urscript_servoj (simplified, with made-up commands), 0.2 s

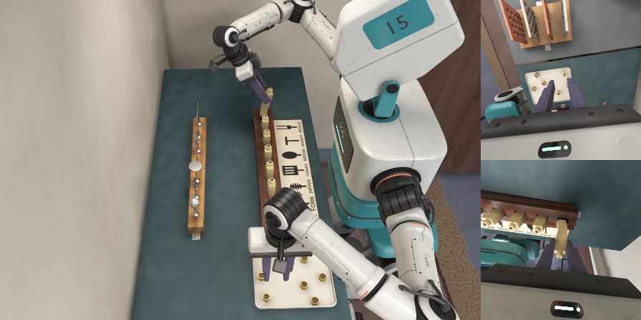R joints 120 58 -110 103 -53 113 -133, 318 -308 152, -48 0 -87, 0 -100 0, 29. L joints 148 72 -124 119 -65 101 -46, 341 340 179, 0 0 -100, 100 0 0, 32. Torso joints 256. Base. Camera 438 804 1106, -2 -66 -75, -100 3 0
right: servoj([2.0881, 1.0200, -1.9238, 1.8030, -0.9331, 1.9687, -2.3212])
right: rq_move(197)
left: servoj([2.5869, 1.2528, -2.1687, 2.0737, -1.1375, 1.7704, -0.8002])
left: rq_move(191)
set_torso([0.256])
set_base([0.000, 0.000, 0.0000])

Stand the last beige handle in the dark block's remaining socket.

right: servoj([2.0844, 1.0139, -1.9289, 1.8073, -0.9407, 1.9645, -2.3039])
right: rq_move(217)
set_base([0.000, 0.000, -0.0001])
